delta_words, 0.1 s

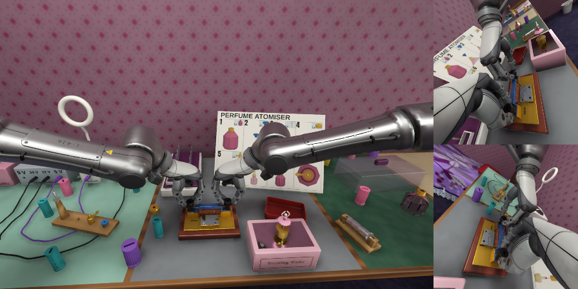R 35 410 454, 0 100 1, -95 0 30, 17, tips 16 34 134, 26 67 135, 6 67 135, -11 46 60. L -81 410 449, -1 100 -1, -84 -1 -54, 17, tips 16 -33 134, 26 -67 136, 7 -67 135, -11 -46 60. Base. Camera 1300, 0 44 90, 100 0 0

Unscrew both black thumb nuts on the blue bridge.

R left 1 away 1 ccw 21 close 15t500513496i499495499m500496499r500499500 L right 1 down 1 ccw 20 tipright 1 close 15t501487496i498506498m500506498r500501500 B500500500
